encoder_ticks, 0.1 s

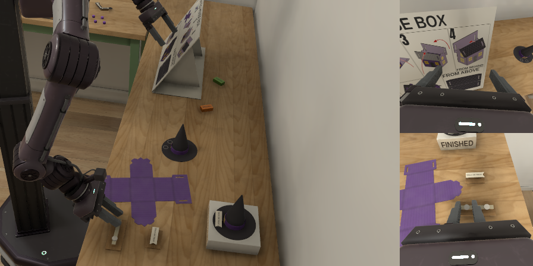R joints -18 79 -93 88 66 -16 -85, 138 -534 42, 67 -21 -71, -30 -96 0, 24. L joints 58 73 -99 126 -10 -27 -106, 439 143 205, 56 -43 -71, -60 -80 0, 110. Torso joints 881. Base. Camera 2 -1275 965, 32 71 -63, 94 -30 13
1843,2951,991,3045,2798,1865,1079,24,2709,2877,926,3482,1933,1745,838,110,881,0,0,2048

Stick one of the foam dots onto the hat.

1849,2939,996,3027,2785,1867,1085,24,2709,2878,926,3483,1933,1745,837,110,881,0,0,2048
